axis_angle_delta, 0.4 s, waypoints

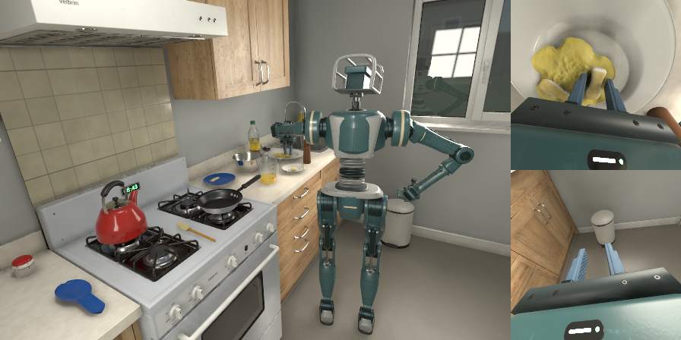R 242 -304 796, 91 -2 -42, -4 -100 -2, 34. L 525 476 942, -7 1 -100, -25 -97 0, 33. Base. Camera -1559 -27 1574, 88 33 -33, 33 -94 -6

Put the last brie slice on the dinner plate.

left position: -1.1 0.8 4.2
base: 0.0 0.0 0.0
